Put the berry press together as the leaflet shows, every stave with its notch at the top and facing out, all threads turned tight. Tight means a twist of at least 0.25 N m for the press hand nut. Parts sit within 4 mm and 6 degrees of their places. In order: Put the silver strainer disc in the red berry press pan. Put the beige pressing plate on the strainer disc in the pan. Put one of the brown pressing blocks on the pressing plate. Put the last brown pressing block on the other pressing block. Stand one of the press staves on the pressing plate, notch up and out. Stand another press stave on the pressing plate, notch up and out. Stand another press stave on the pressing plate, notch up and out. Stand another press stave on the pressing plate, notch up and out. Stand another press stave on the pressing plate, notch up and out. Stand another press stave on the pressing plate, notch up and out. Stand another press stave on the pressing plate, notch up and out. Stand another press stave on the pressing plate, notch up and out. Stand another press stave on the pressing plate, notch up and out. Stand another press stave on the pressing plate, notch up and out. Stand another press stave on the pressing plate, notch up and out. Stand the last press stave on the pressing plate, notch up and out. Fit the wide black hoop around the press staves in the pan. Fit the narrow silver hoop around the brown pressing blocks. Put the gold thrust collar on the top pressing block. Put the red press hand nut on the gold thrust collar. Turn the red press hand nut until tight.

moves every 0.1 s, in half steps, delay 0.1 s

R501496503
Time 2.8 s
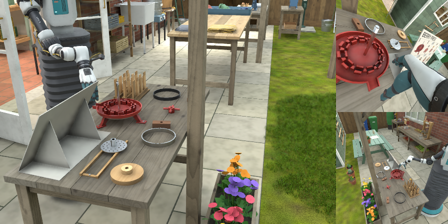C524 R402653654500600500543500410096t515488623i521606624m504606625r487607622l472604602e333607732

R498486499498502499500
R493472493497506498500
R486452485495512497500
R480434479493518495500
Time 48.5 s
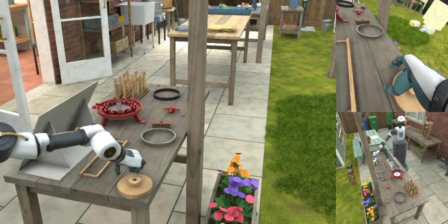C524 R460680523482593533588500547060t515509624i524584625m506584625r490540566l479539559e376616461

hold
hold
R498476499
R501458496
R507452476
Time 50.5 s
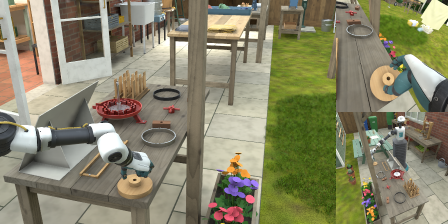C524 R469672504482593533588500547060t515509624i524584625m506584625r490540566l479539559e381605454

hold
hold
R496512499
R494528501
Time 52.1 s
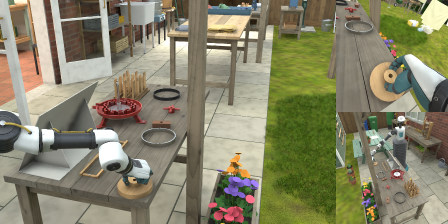C524 R468680505482593534588500547041t516519624i524574625m507576624r490540565l479539559e381608463

Ri499489498r500500497
Rt502527492i498484497m500487498r500500497l501500497
Rm500486498
Rt502525493i498485497m500487498r500500497
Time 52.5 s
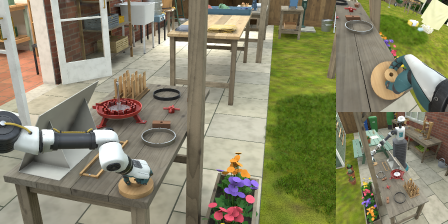C524 R468680505482593534588500547035t515523623i524573625m506574624r490540561l479539555e381608463

R494494498t502522494i499488497m499490498r500500497l500500498
R494474498t502520495i499490498m499491498
R493448500t502517497i499492499m500493499r500501498l500501498
R492414509t502515497i499493499m500494499
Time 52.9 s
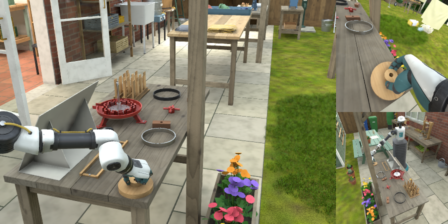C524 R468677505482593533588500547036t515522624i524572625m506573624r491540558l479539553e381607457

R488394521t501508499i499495499m500497500r500501498
R479394544501502498500m500496499r499501499l500501499
R471406563500502500500
R467414577500502500500t501510498m500495499r499501499
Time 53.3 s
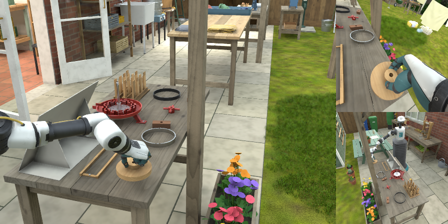C524 R466658511483593533589500546037t515522624i523572625m506574625r490541557l479540552e382598445

R466416578500504500500t501510498r500502499l500501499
R462418576t501511498i500495499m500493498
R456418572502504501500
R448420569
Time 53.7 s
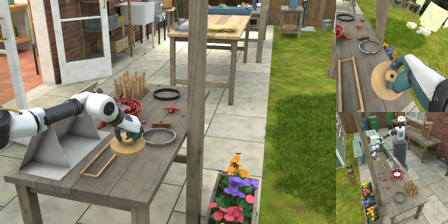C524 R459642527484593533589500545034t515523624i523570625m506574625r490543556l478542551e383596446

R440422566500502500500
R434424561500502500500
R429424558500504500500t501509498i499497499
R425424553i499497500
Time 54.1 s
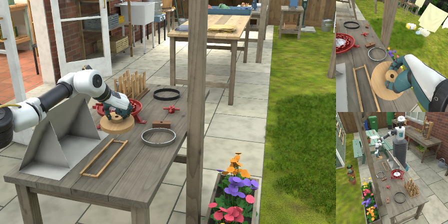C524 R449628539484593533590500543034t516523624i524570625m506574625r490543556l478542551e384596448

R423428549502502501500t501508499
R419428547502502501500
R425432543499502502500
R437442535t500508499m500495499
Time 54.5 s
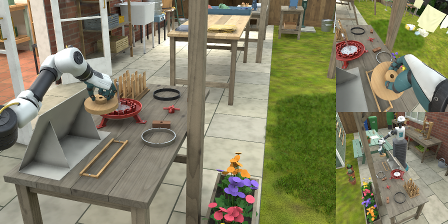C524 R431612550485593534592500540034t516522624i523570625m506573625r490543556l478542551e383604460

R453458526500500500500t500507499i500498500
R474476514t500506499i500499500m500496499r500500501l500500501
R491488503500500500500t500505499
Rt500504499i500500499m500497499r500499502l501499502
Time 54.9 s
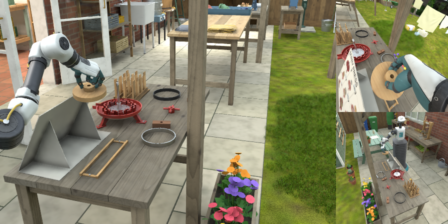C524 R423605555485593534592500540035t516522625i523570626m506573625r490543556l478542551e382608468

R498496499t499503499r500499503l501499503
hold
Rt500506499i500499500m500496499
R497496501t501510499i500496500m500494499r500500499l500500499
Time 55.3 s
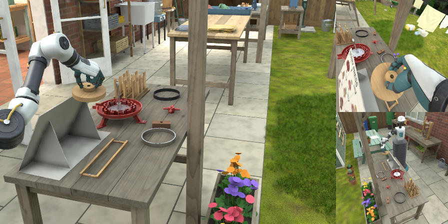C524 R423605555485593534592500540033t515523624i523570625m506572624r490542559l479541554e382608468

R499500502t501508499r500501498l500501498
Rt500496501i500501501m500501501r500499502l500499502
Rt499493501
hold
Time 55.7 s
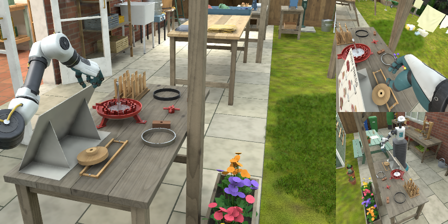C524 R423605555485593534592500540026t516528624i523568625m506569625r490541560l478540554e381608468

Rr500500502l500500502
Rr500500502
Rl500500502
Rt500498500i500502499m500502500r500500502
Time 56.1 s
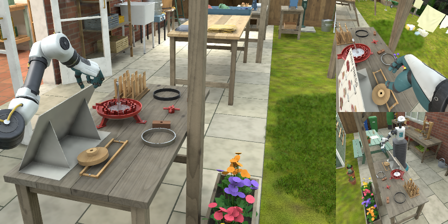C524 R423605555485593534592500540032t515523624i523570626m506571625r490541563l478540557e381608468

Rt500486500i500514499m500514500r500500502l500500502
Ri500514500
R497494501r500500502l501500501
hold
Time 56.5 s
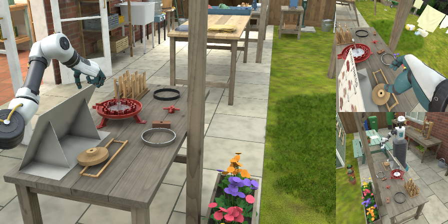C524 R423605555485593534592500540058t515511624i523583626m506584625r490541565l478540559e381608468

R497496501r500499501l501500501
hold
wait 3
B498496504
B494490510
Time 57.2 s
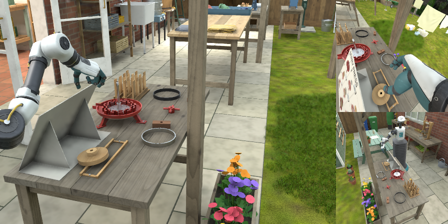C524 R423605555485593534592500540060t515509624i523584626m506584625r490540566l479540560e382608468

B490484517
B487479523
B484474528
B481470532
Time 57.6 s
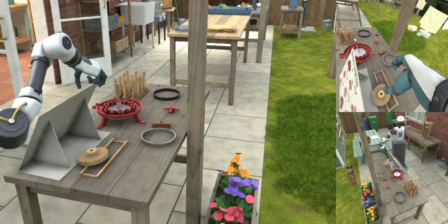C524 R424605556483593533589500545060t515509624i523584626m506584625r490540566l479540560e389608466

B480467535
B479465538
B478463540
B478463540
